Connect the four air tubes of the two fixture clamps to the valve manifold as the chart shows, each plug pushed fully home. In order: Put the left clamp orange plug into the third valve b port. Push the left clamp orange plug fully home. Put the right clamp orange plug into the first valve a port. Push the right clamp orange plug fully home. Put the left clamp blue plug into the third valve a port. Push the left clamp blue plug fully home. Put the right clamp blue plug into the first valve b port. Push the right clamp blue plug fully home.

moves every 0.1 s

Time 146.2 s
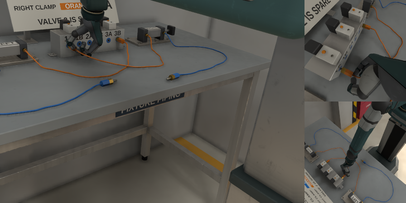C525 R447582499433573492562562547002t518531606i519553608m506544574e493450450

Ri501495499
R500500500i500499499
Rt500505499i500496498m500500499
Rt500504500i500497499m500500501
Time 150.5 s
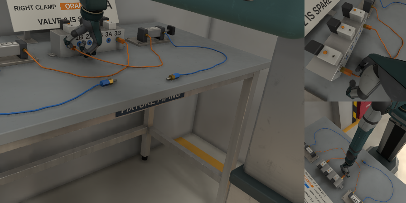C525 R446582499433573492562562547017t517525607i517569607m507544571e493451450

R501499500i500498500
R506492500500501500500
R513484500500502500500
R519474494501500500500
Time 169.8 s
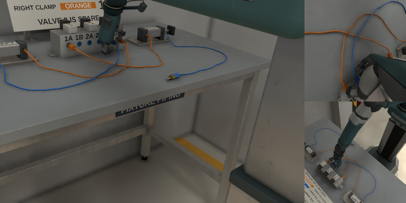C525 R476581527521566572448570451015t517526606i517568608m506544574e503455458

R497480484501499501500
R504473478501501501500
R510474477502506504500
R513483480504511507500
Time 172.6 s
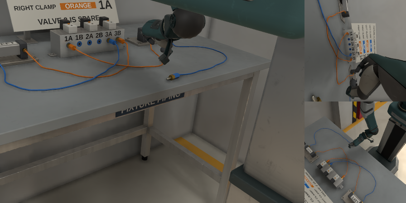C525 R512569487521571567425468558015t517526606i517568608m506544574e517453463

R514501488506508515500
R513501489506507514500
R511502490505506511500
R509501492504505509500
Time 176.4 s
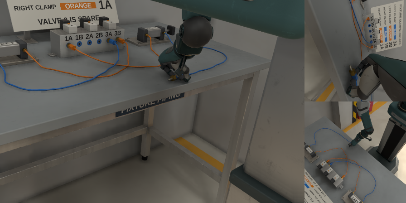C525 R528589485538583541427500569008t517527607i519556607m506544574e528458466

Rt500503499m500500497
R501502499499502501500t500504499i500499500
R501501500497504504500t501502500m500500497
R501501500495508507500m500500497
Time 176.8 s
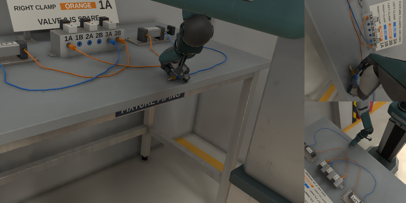C525 R528590484537585537430499572006t517529606i519557607m507544571e528457466

R501501500493510509500
R501501500492512510500m500500498
R501501500492513510500
R501501500493514511500
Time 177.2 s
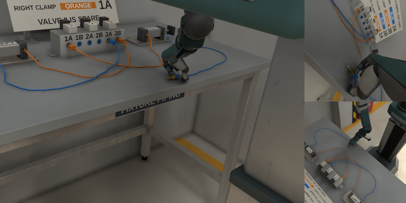C525 R528590484530593521444500583006t517529606i519557607m507544568e529453466

R501501500494515511500
R501501500495515511500
R501501500495515510500
R501501500496515510500
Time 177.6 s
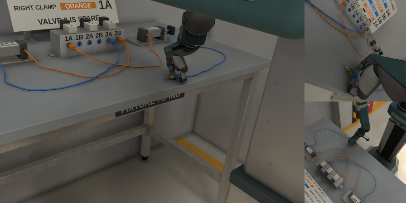C525 R528590483518598507463500593006t517529606i518557608m507544568e531451466

R501501500497515511500
R501501500498516511500
R501501500498516511500
R501501500498515511500
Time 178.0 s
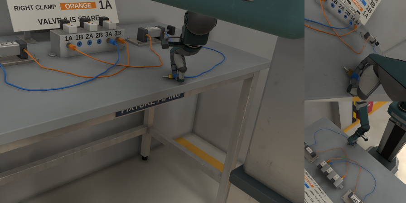C525 R527590483503600501484500599006t517529606i518557608m507544568e533450466

R501501500499515511500
R501501499500515511500
R501501499500515511500
R501501499501515511500
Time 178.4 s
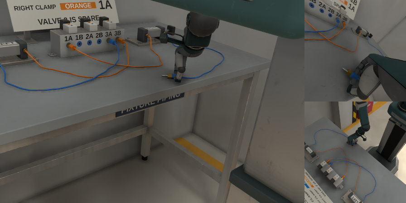C525 R527591483488599501506500600007t518529606i518557608m507544568e534451466

R501501499502515511500
R501501500503515511500
R500501500503514511500
R500501499504514511500
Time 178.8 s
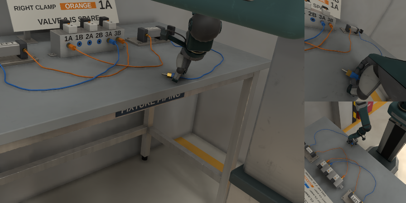C525 R526591483473596508527500596007t518529606i518557608m507544568e535454467

R500501499505514512500
R500501499505513512500
R500502500506513512500
R500502500506512511500
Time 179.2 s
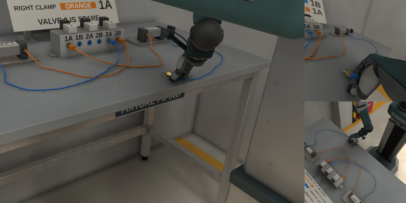C525 R526590483459589521545500589006t518529606i518557608m507544568e536459468

R500502500506510510500
R500502500504507507500
hold
R500501500
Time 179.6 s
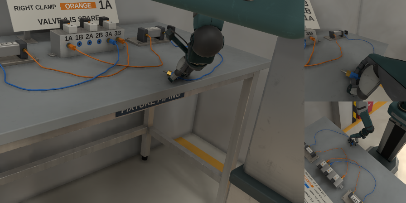C525 R526590483454584528552500585006t518529606i518557608m507544568e536463468

Rt499500500i501498499
hold
Rt499504499i501494497
Rt500509497i502490494m500500499
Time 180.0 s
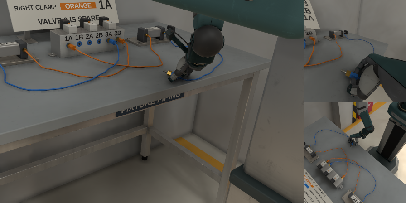C525 R526590483454584528552501585005t518530606i519557607m507544568e536463468

R500497500t500514494i502486491m500500497
R500489501
R495480503499500501500i501487493m500500497
R486472505497500504500t501507496i500490496m500500497
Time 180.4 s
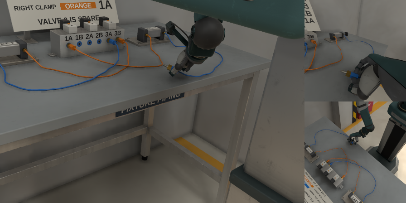C525 R525585484453584527552502585003t517532607i519556607m507544565e536458468

R474471510493500507500t501505497i500492497
R461476515489501509500m500501498
R452481518487502511500i501491495
R448484519486503510500t501507495i502489494
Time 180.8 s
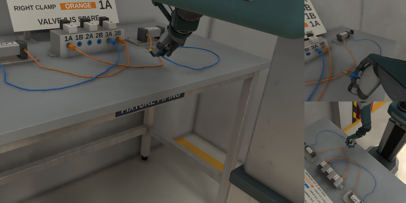C525 R507575489442580515553523582004t517532608i519556608m507545563e525442462

R447487519485504509500t501509494i502488493
R447491518484505508500t502511493i502487492
R446497517484507506500t502512493i500486492
R445503516484508505500t502513492i500485491
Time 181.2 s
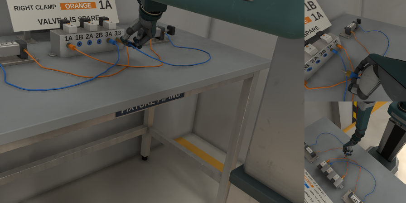C525 R484572495435576502556546569003t517532608i519556608m507545563e513434455

R446506516484509504500
R447506516484510502500
R451509515486509500500
R459513514489508500500
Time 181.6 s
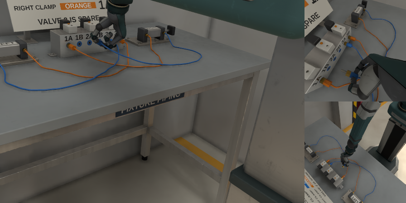C525 R462576500433574495563560549003t517532607i519556608m507545563e502440452

R471516512493505499500
R484517510497502500500
R493514506
hold
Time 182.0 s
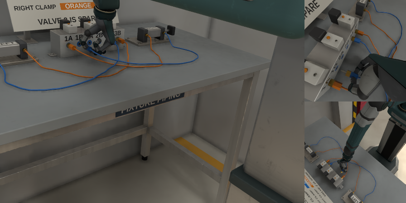C525 R456582503434575493565562544003t517532607i519556608m507545563e498449453

R500501501t502509494i502489494
R501499500500500500500t502505496i501492496
R501500500t501505496
hold
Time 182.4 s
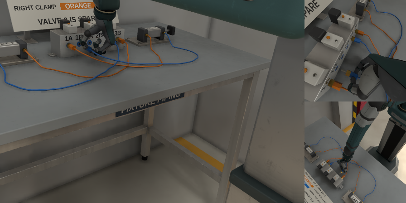C525 R456582503434575493565562544004t518532608i519556608m507545563e497450453

hold
R497499503500499499500
R495499506499498499500
R495500506
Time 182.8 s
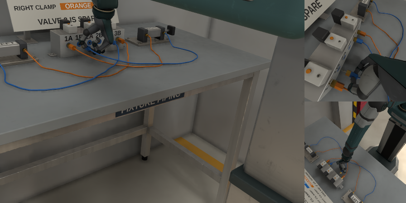C525 R455582505435575492565561545004t518532608i519556608m507545563e497451453

R496500505
R497500504
R496500505
R496500505
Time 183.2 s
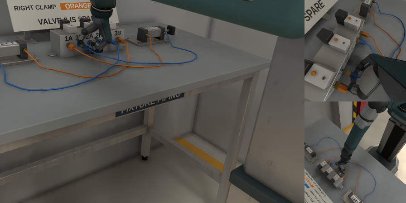C525 R453582507435575492565561545004t518532608i519556608m507545563e497452453

R496500506
R496499506t501506496
R496499506t502507495i502490495
R496500504t502509494i502488494
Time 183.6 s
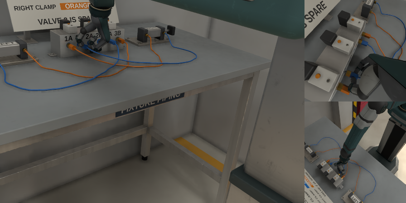C525 R452582508435575492565561545003t517532607i520556608m507545563e497454454

Rt502510493i502487493
Rt502512493i501486492
Rt502513492i502485491
R499500502t502510494i503488494
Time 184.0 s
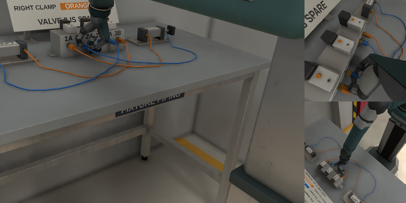C525 R452582508435575492565562545003t517533607i519556608m507545563e497454454

Rt501504498i501496498
Rt500499500i500501500
Rt500496500i499503500
Rt500494500i499504500
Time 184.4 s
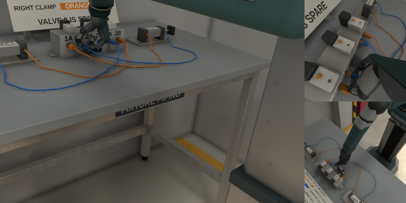C525 R451582509435575492565561545007t516530607i518559608m507545563e497454454

Rt501494500i499507499m500499505
Rt501499499m500499506
Rt501502499i500503500m500500507
R501500499m500500506
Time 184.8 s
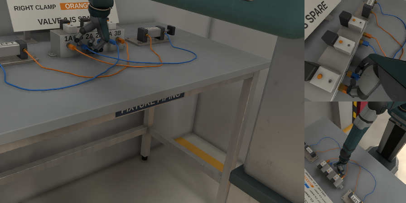C525 R451582509435575492565561545012t517528607i518565607m507544569e497454454

R503500496m500500505
R505500492m500499504
R507500491
R506500491
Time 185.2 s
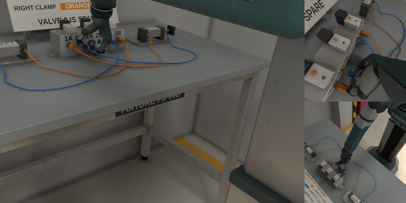C525 R454582506435575492565561545010t518529606i518565608m507543574e497452453

R504500495
R501500498
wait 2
Rt500505500i500495500
hold
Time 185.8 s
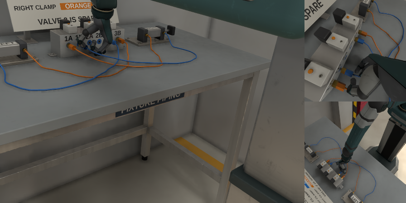C525 R454582505435575492565561545009t518530606i518564608m507543574e497451453

Ri500495500
Ri501495500
Rt500501500i501495500
Rt500497500i501495500
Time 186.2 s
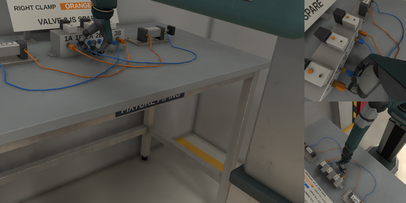C525 R454582505435575492565561545001t518534606i519557608m507543574e497451453

Rt500496500i500495500
Ri500495500
Ri500495499
Ri501495499
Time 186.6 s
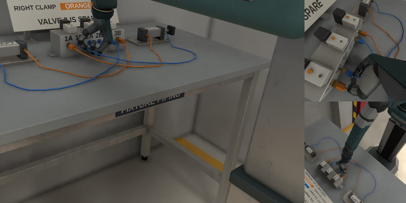C525 R454582505435575492565561545002t517531606i519552608m507543574e497451453

Ri500499499
Rt501505498i501496497m500500499
Rt500505500i500496499m499500500
Ri501496499
